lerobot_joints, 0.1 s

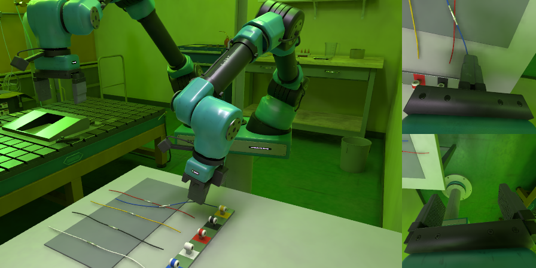R joints -2 32 82 -22 69 11, 669 -346 1078, 0 0 -100, 0 -100 0, 94. L joints -17 58 72 -5 54 -83, 735 30 885, -4 -25 -97, -97 22 -2, 0. Camera 1347 206 1257, -91 -25 -33, -26 97 0
{"right_j1.pos": -2.3, "right_j2.pos": 31.7, "right_j3.pos": 82.1, "right_j4.pos": -21.6, "right_j5.pos": 68.5, "right_j6.pos": 10.7, "right_grip.pos": 100, "left_j1.pos": -16.7, "left_j2.pos": 58.4, "left_j3.pos": 71.6, "left_j4.pos": -5.4, "left_j5.pos": 54.1, "left_j6.pos": -82.6, "left_grip.pos": 0}

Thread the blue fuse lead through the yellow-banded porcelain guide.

{"right_j1.pos": -2.3, "right_j2.pos": 31.7, "right_j3.pos": 82.1, "right_j4.pos": -21.6, "right_j5.pos": 68.5, "right_j6.pos": 10.7, "right_grip.pos": 100, "left_j1.pos": -16.2, "left_j2.pos": 58.1, "left_j3.pos": 71.8, "left_j4.pos": -5.4, "left_j5.pos": 54.2, "left_j6.pos": -83.4, "left_grip.pos": 0}
